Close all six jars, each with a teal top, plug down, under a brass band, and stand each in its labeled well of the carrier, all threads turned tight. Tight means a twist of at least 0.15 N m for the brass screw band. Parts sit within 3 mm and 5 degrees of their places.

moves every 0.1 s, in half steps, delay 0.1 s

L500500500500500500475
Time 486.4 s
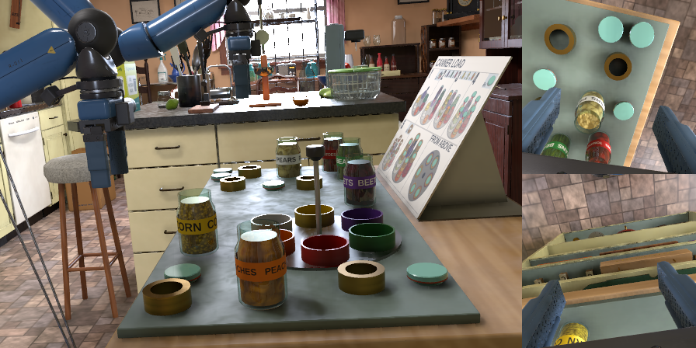C512 R432546471500600500502500600094e355510470 L485523571500600500502500600094e409489575

R500490502500500496500 L501504510500498498500
R502474502499498492475 L504510524500496496500
R518462523501494490500 L510524551499492492500
R538460553501488488500 L519538583501486488500
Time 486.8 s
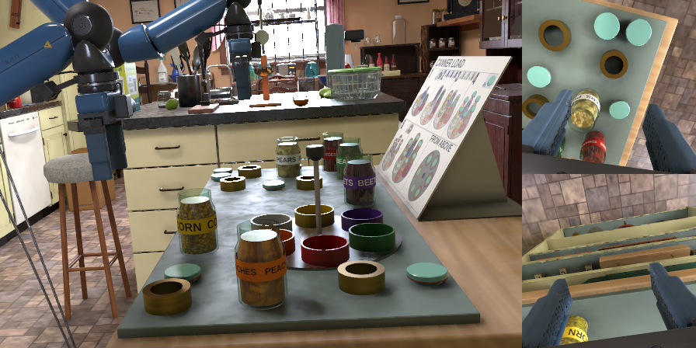C512 R432543472504600500501500600073e354510470 L486524575502600500500500600069e409489576

R557472580499484492500 L522548601501482486500
R568488595500482500500 L522550605501482484500
R572498603500480502500 L519542589501484486500
R572500603502480496500 L513528559501490490500
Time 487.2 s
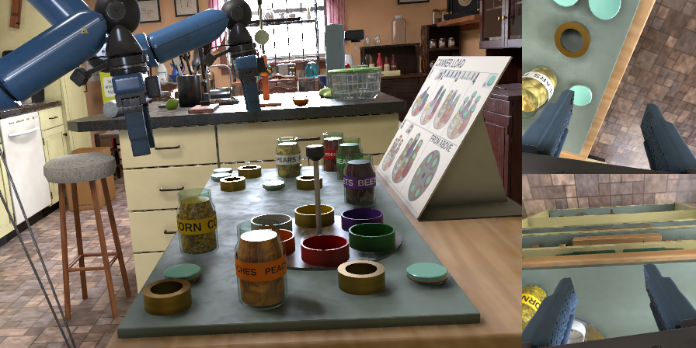C512 R445538490508600501489500599069e365508473 L490534596512599501487500599069e406492584

R572498603503480492500 L506514530502494496500
R572498601503480490500
R572498601503480490500
R574498602503480490500
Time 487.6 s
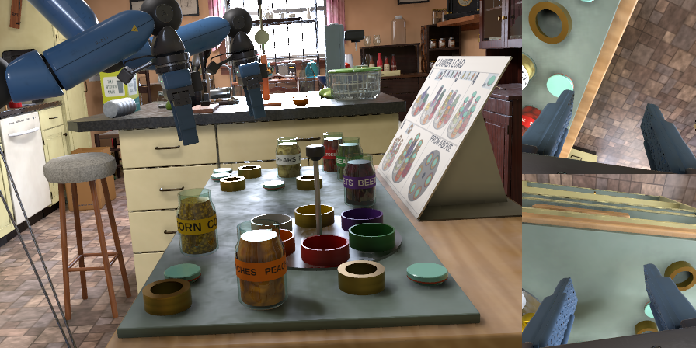C512 R461538512512599503474500596069e381503482 L492537602515599502483500599069e405492587

R575498604503480490500
R575500604505480490500
R572500601505480492500
R568498593505482492500
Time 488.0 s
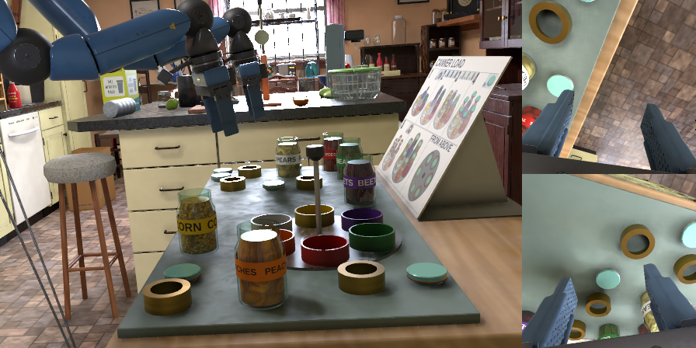C512 R478538535518598508459500591069e395494493 L492537602515599502483500599069e405492587

R552496574505486492500
R534498547504490494500
R518498525
R507498507
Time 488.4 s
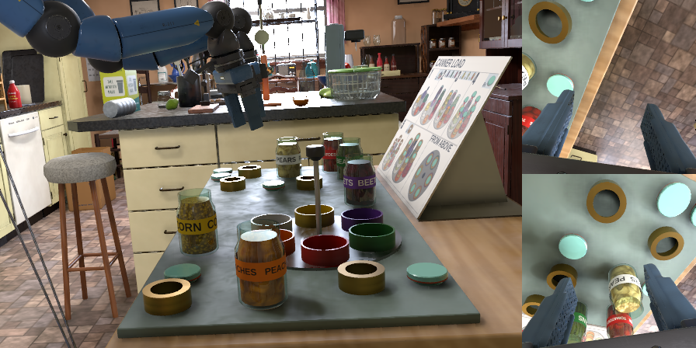C512 R488538550521597512451500587069e405483503 L492537602515599502483500599069e405492587

R502500500
hold
hold
hold
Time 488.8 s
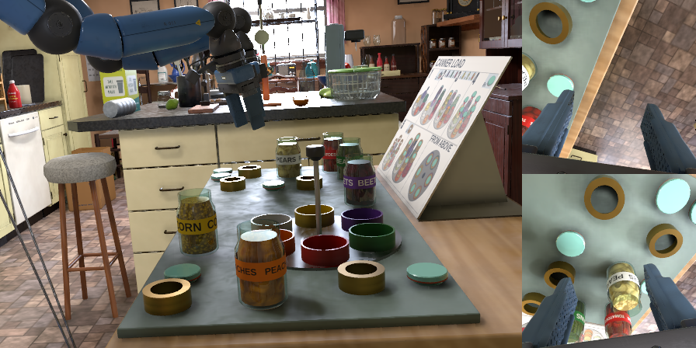C512 R488538550522597512451500587069e406481503 L492537602515599502483500599069e405492587

hold
B503497500
B507493500
B511489500
B514485499
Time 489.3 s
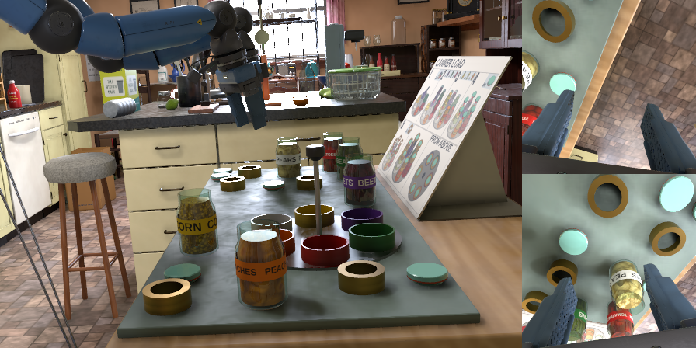C512 R489537549522597512451501587069e407481502 L493537600515599502483501599069e406492586

B519481499
B522477499
B525474499
B527472499
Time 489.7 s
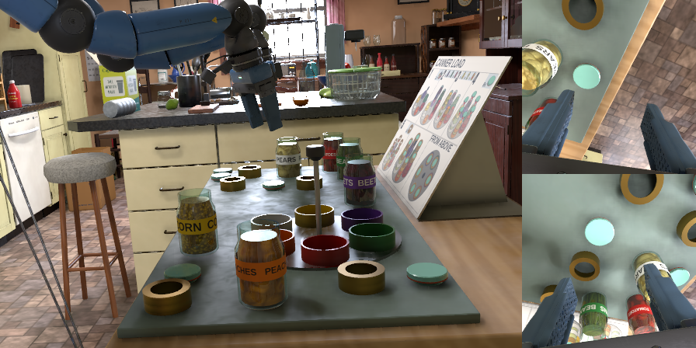C512 R498538539522597512451500587069e415481493 L502537590515599502484500599069e414492577

B529471499
B530469499
B531468499
B532468498
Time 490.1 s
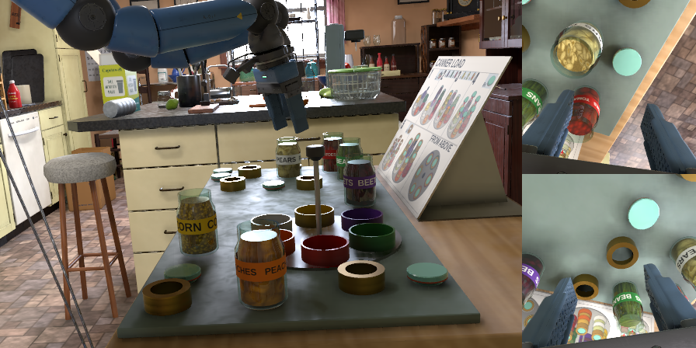C512 R511538524522597512451500587069e427481480 L515537576515599502484500599069e426492564

B531469498
B529470499
B527472499
L496498502500500498500 B525475499
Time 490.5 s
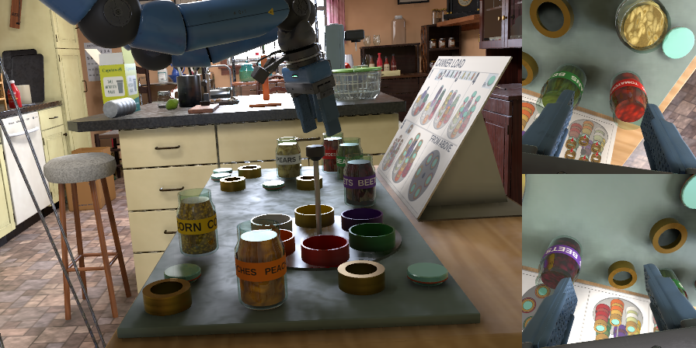C512 R525538509522597512452500588069e440481465 L529537561515599502484500599069e440492549

B522477499
B519481499
B515485499
R498498502 B511489500
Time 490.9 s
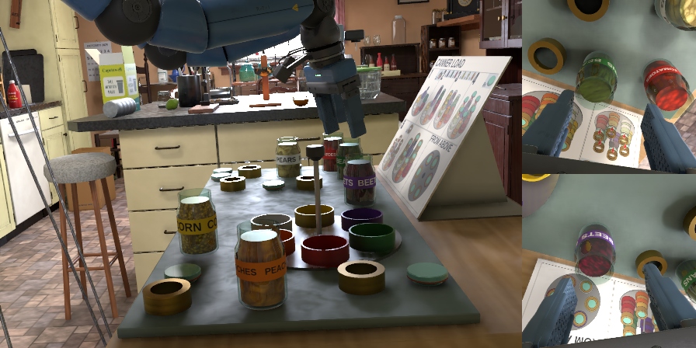C512 R533538499522597512452500588069e450481455 L538537551516599502485500599069e449492538

B507492500
hold
hold
hold
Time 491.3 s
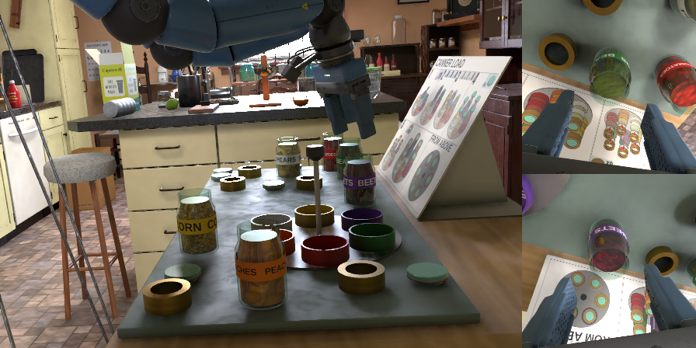C512 R536538496522597512452500588069e453481451 L540537548516599502485500599069e453492535

hold
hold
hold
hold
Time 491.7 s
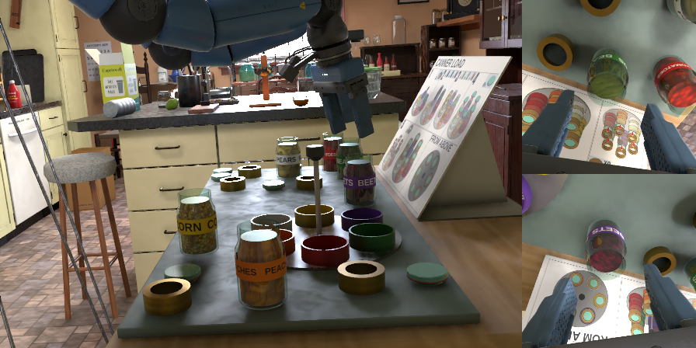C512 R535537497522597512452500588069e453481451 L540537548516599502485500599069e452492535

hold
hold
hold
hold
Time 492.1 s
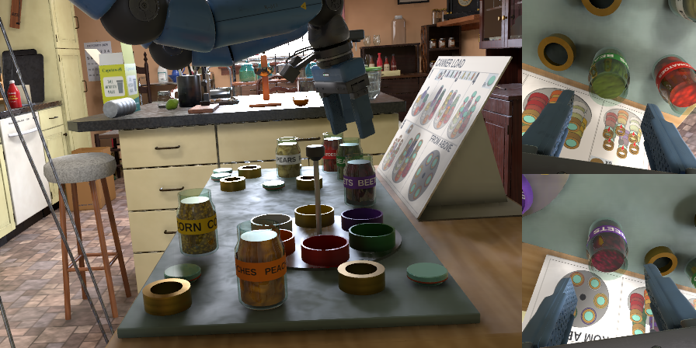C512 R536538497522597512452500588069e453481451 L540537548516599502485500599069e452492535

R502512500 L502512500
R506526501 L504528498
R508542503 L504542498
R510550503 L506550499
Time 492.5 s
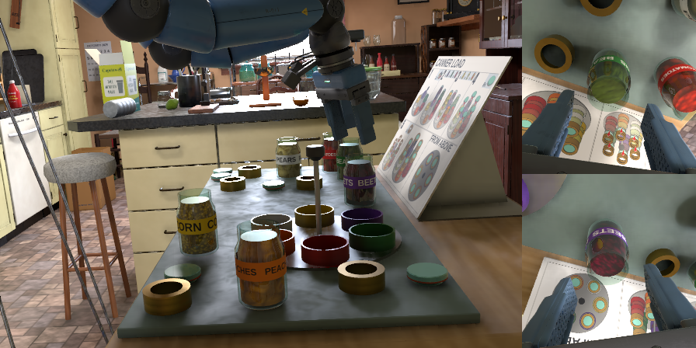C512 R537541497522597512452500588069e453481451 L540541548516599502485500599069e452492535

R508542503 L506544501
R506530503500500500471 L504530502500500500471
R504518504 L502518500
R500508502 L500508500
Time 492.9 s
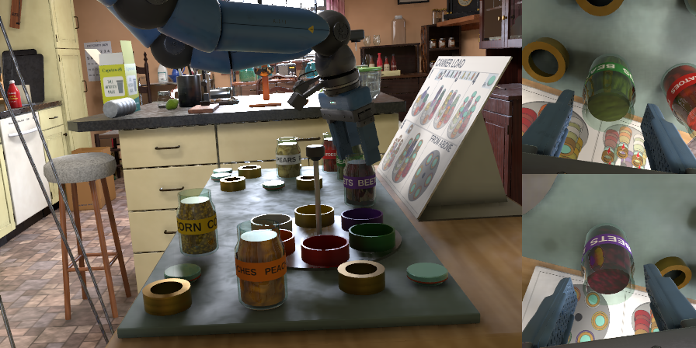C512 R538550498521597512452500588069e457476453 L542550548515599502485500599069e453492535

hold
hold
hold
hold
hold
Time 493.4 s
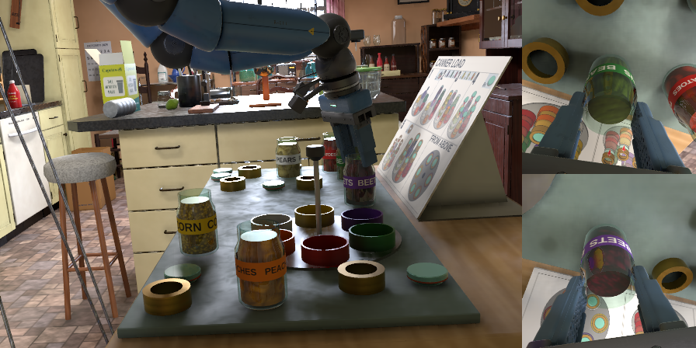C512 R538551498522597512452500588048e457475453 L542551548516599502485500599049e453492535

hold
hold
L498498500
hold
R498498500
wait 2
R498484500500502500500
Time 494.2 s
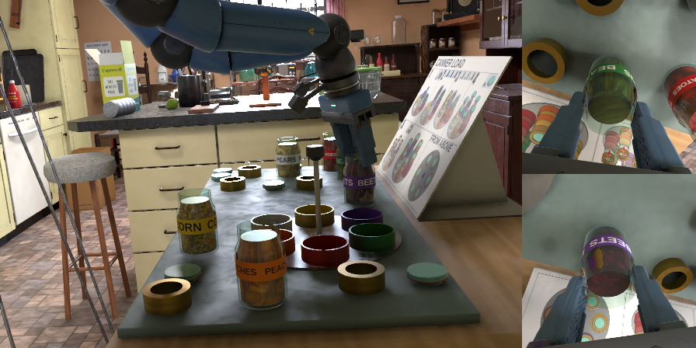C512 R538551498522597512452500588048e457476453 L542551548516599502485500599049e453492535

R496470496500506500500 L498496500
R484460479500516500500 L498486500
R464460459500526500500 L498472496
R446468437500536498500 L496456474
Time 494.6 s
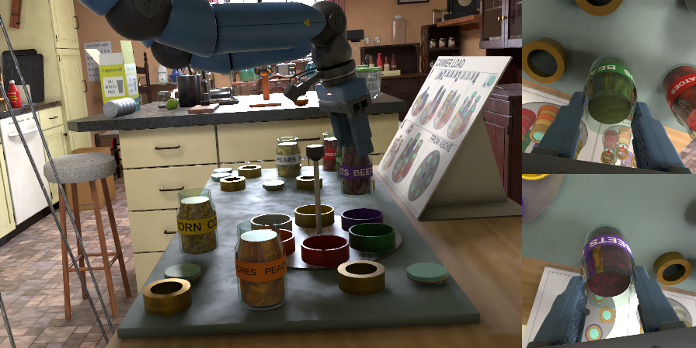C512 R536545495522597510460500592048e454480452 L542549548515599502485500599049e453492535

R432480420500544500500 L493446444
R425490413500546500500 L488454419
R425492413500546500500 L489466401
R425494413500546500500 L488476395500502500500
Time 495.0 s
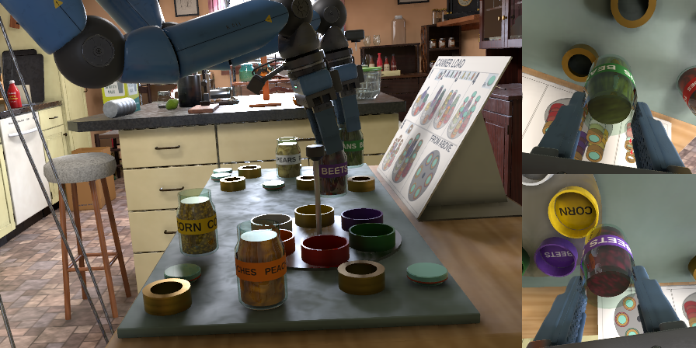C512 R521541478525597502491500600048e439495442 L540540535516599502485500599049e452493530

R428496414500548500500 L488480393
R428498414500548500500 L488484393
R426498415500546500500 L488488395
R424498415498546500500 L488492393500502500500
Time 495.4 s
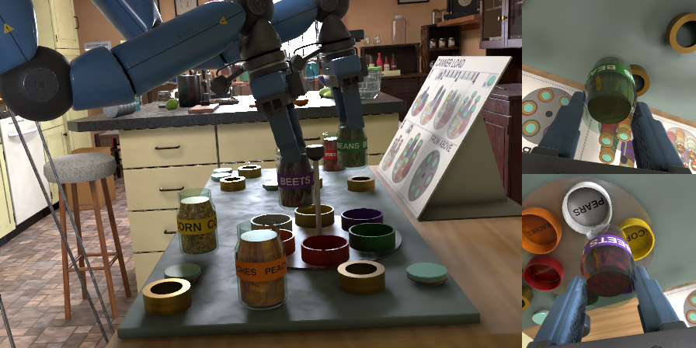C512 R505540459524597494526499597048e423505432 L538536511516599502486500599049e450494521

R424498415498548502500 L488496391
R425498413500548500500 L488500393
R426500415500548500500 L488502393
R424500415498546500500 L488502393
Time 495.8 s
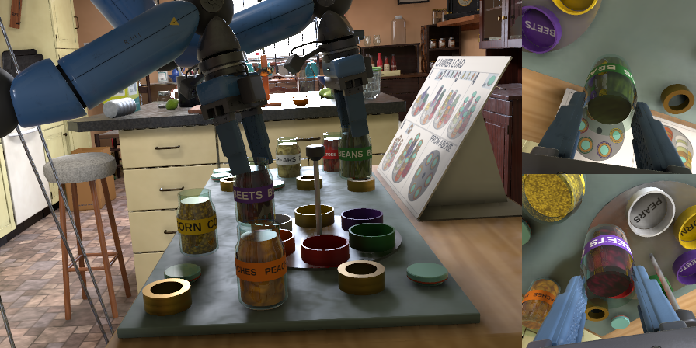C512 R489540441521597486558499581048e408509424 L535537487516599503486500599049e451492511

R424500415498546500500 L488502393500502500500
R424500415500548500500 L488500393
R424498417500548500500 L488500393
R428498422498544500500 L488502393
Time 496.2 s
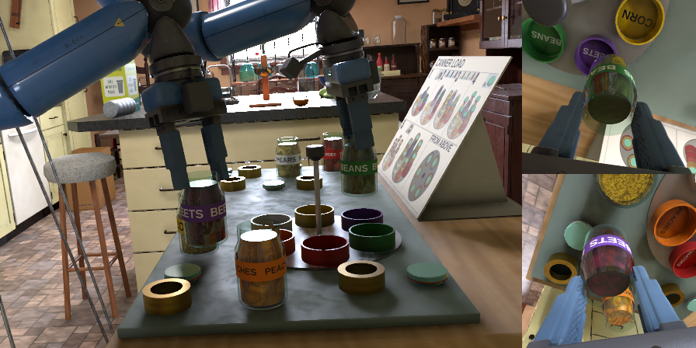C512 R473540422514597480583499556048e392510418 L533538463515599503487499599049e453488500

R437500430498538502500 L488502395
R453500448500528502500 L489500401498502498500
R471498469500518500500 L489500409
R487498485498510500500 L492500432
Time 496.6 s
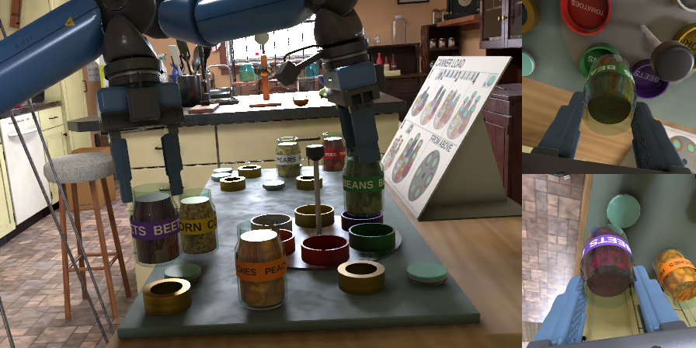C512 R460540409508597478594500534048e381509418 L530539440516599502488500599049e456478487

R496498496 L496498458
L498498482
hold
hold
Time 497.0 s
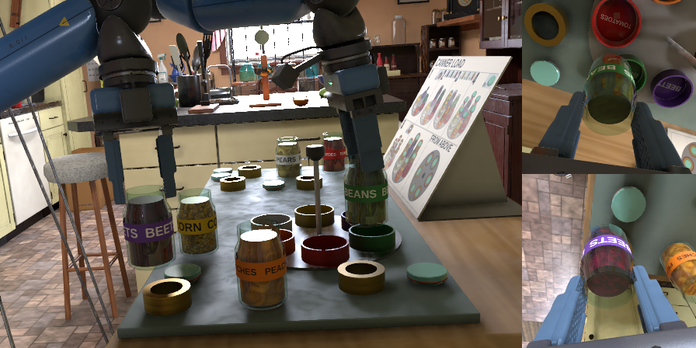C512 R460540408507597477595500531048e379509418 L529539432516599502488500599049e458471480

hold
L505500512
L510504523502500502500
L513512533
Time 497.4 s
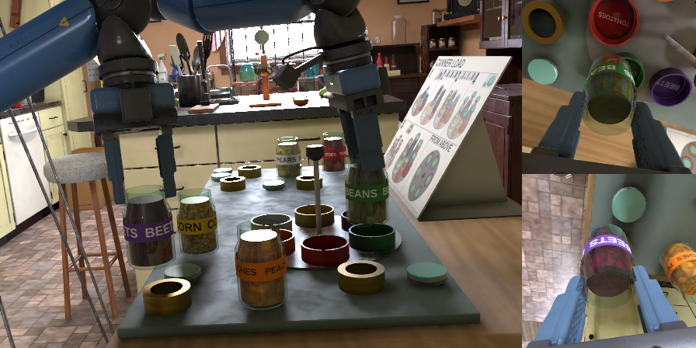C512 R459540408507597477595500531048e379509418 L530540434516599502488500599049e458471481

L513518535
L506530524
L501536508
L500532500
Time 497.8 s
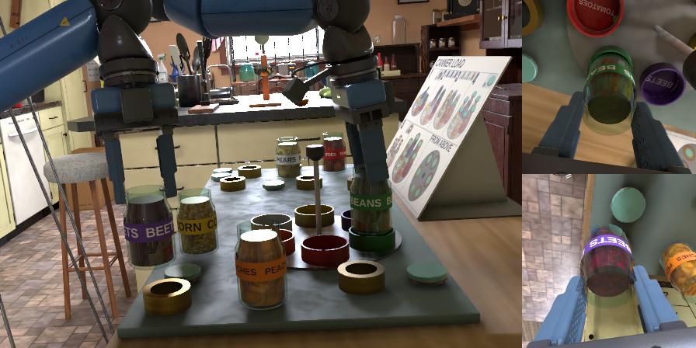C512 R460540408507597476595500531048e379509418 L532546439515599503488499599049e459472484

L500524498
L498510500
L498500500
hold
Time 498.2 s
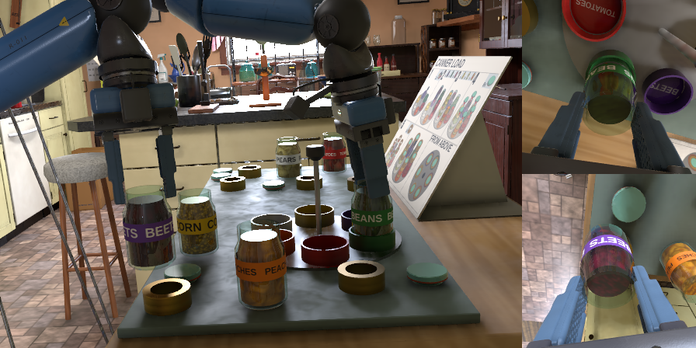C512 R460540408507597477595500531048e379509418 L533550439516599502488499599049e461468482

hold
L498502500500502500516
hold
hold
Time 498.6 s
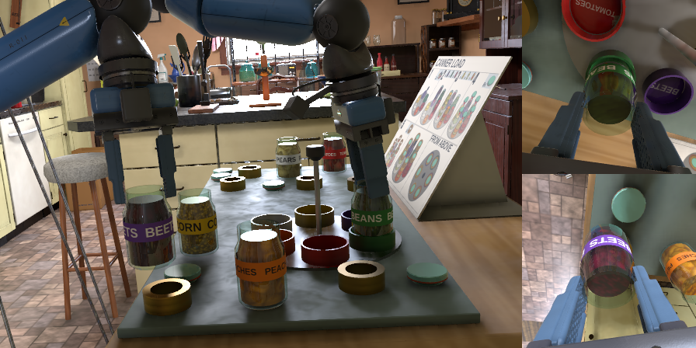C512 R459540408507597477595500531048e379509418 L533550439516599502489500599049e461469482

hold
hold
hold
L500496502
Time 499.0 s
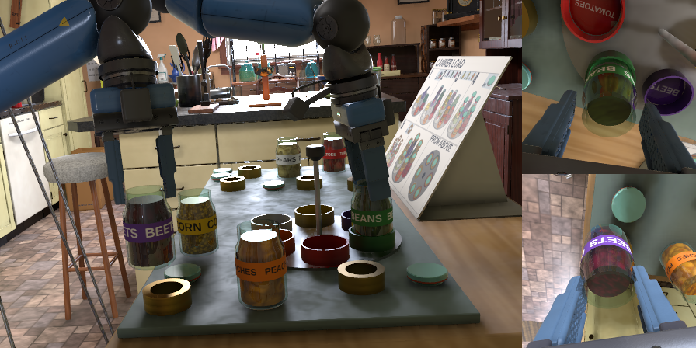C512 R460540408507597477595500531048e379509418 L532550439516599502489500599065e461469482

L500484502
L500466502500498500504
L499436506
L502414518500498500500
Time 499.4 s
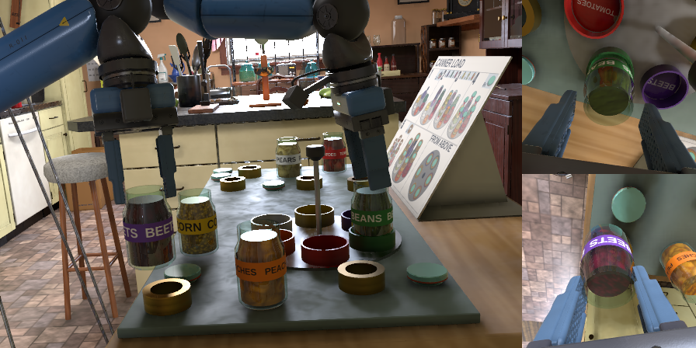C512 R460540408507597477595500531048e379509418 L533545439515599502488500599065e460471483

L507432556500496502500
L513462595500496502500
L519486615500496502500
L523496620500494504500
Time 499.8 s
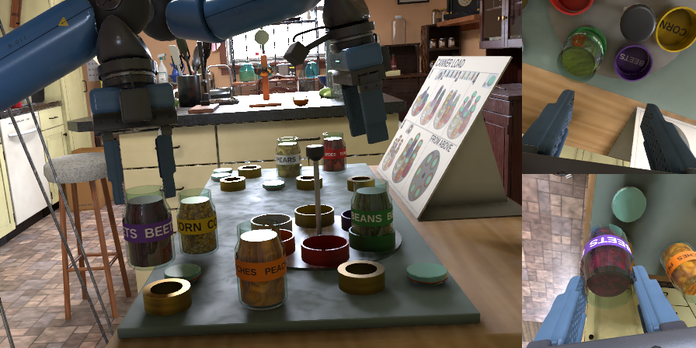C512 R459540408507597477595500531048e379509418 L534532454515599502486500599069e457479491

L527500620500494504500
L527500618500494502500
L525500618
L523500618500496502500
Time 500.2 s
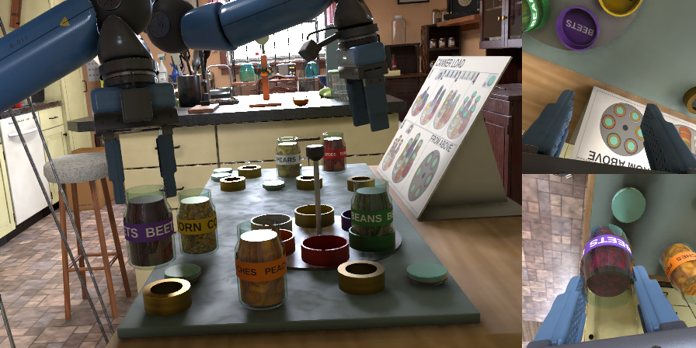C512 R460540408507597477595500531048e379509418 L541532480513599502482500598069e458484504

L519502619500494502500
L517502619500494502500
L509502620500494502500
L501502620500494502500
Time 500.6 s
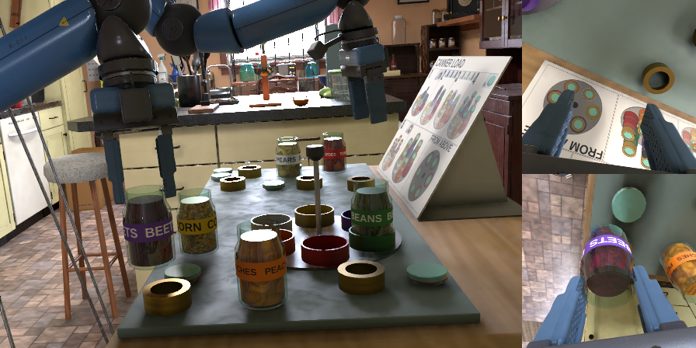C512 R459540408507597477595500531048e379509418 L545533506511599502478500598069e460486516

L485506620502494502500
L473508617502496502500
L471508615500496502500
L473508617500494502500
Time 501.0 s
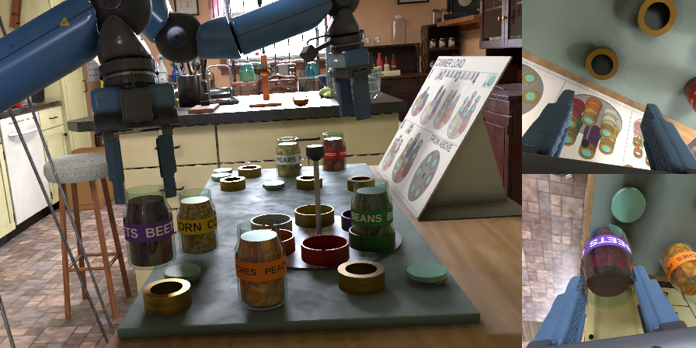C512 R460540408507597477595500531048e379509418 L541534532510599503474500597069e457489527

L479506617500494502500
L483506618500494502500
L488506612500496502500
L490504601500496502500
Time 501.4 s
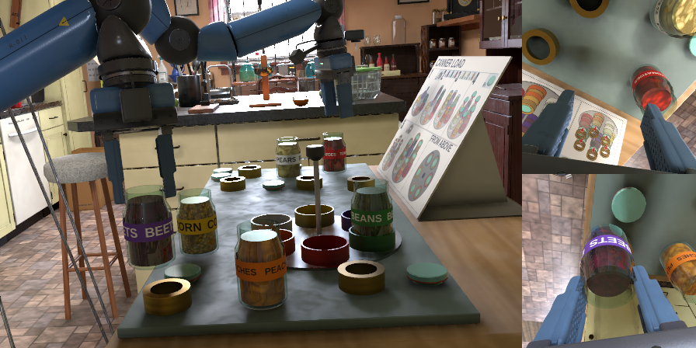C512 R459540408507597477595500531048e379509418 L537536558508600503470500595069e455490538

L493502573
L496502545
L498498520502498500500
hold
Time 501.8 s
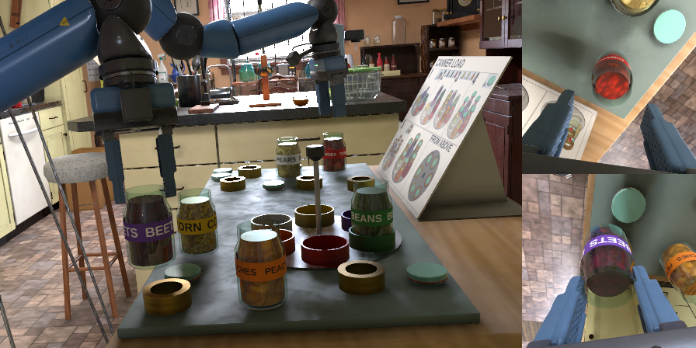C512 R459540408507597476595500531048e379509418 L536537573507600503469500595069e456487546

L500500498500500500500
hold
hold
L498512502
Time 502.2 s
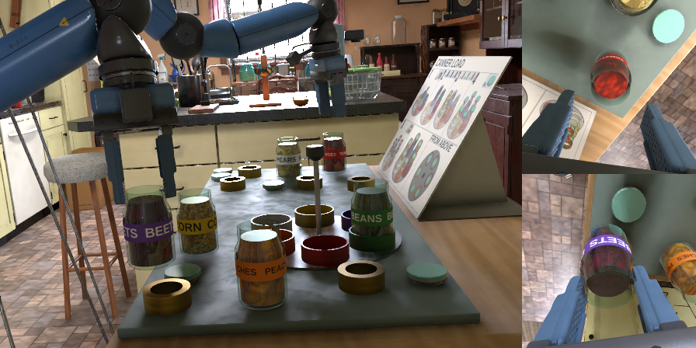C512 R460540408507597477595500531048e379509418 L536537573507600503468500595069e456487546

L498528502
L498544502
L500552502
L502546502500498498500
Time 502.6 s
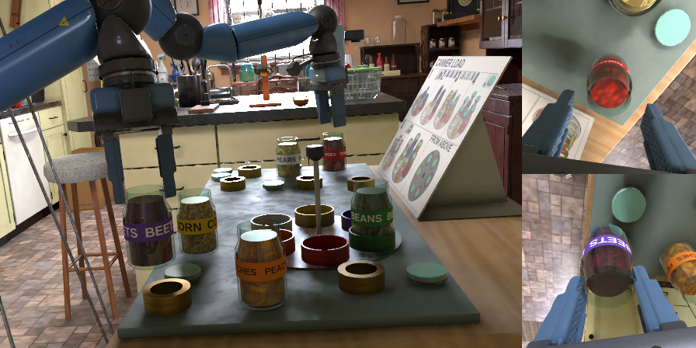C512 R459540408507597477595500531048e379509418 L536544573507600503468500595069e456487546

L502534502500498498471
L500520500
L500508500
hold
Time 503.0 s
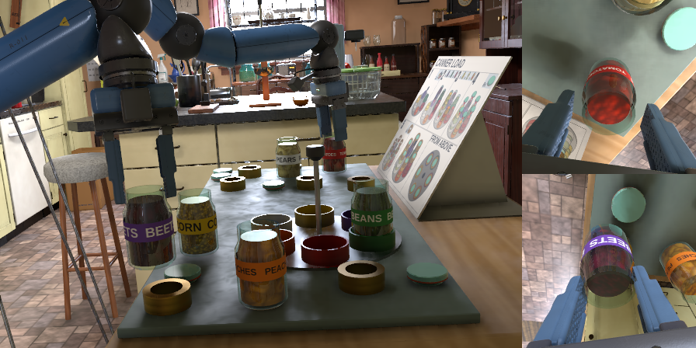C512 R460540408507597477595500531048e379509418 L536551573508600503467500595064e456487546

hold
hold
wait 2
L498484500
L498470496500502500500
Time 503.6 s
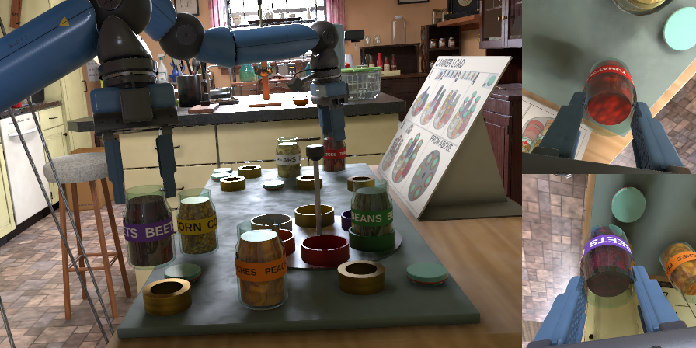C512 R460540408507597477595500531048e379509418 L536551573508600503468500595048e456487546

L491460471
L480460442500504500500
L472472416500506500500
L466486401500506500500
